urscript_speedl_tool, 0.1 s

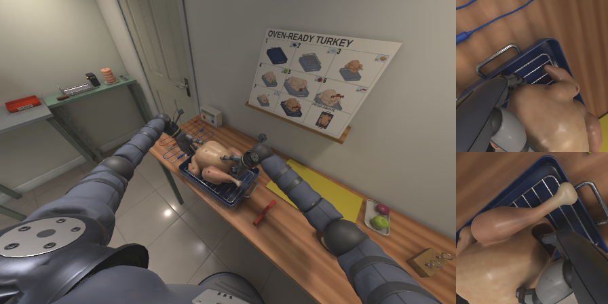R -11 534 448, -85 33 41, 35 94 -2, 51, tips 15 13 124, 23 79 125, 8 78 126, -10 43 56, -22 42 51. L -135 545 556, 88 28 -38, 15 -93 -33, 96, tips 15 15 120, 22 -122 114, 3 -125 114, -13 -122 113, -28 -114 95. Base. Camera 1533, 0 72 70, 100 0 0

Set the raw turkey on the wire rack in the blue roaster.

speedl(in_tool([0.000, 0.000, 0.000, 0.00, 0.00, 0.00]), a=5) # right
rq_move(110) # right
set_thumb([0.004, -0.021, -0.002]) # right
set_index([-0.001, 0.011, 0.000]) # right
set_middle([0.003, 0.012, 0.000]) # right
set_ring([0.000, 0.000, 0.000]) # right
set_little([0.000, 0.000, 0.000]) # right
speedl(in_tool([0.003, -0.001, 0.000, 0.00, 0.00, 0.00]), a=5) # left
rq_move(0) # left
set_thumb([0.000, 0.032, -0.020]) # left
set_index([0.000, -0.018, -0.010]) # left
set_middle([-0.001, -0.018, -0.008]) # left
set_ring([0.000, -0.032, -0.035]) # left
set_little([0.000, 0.000, 0.000]) # left
set_base([0.000, 0.000, 0.00])
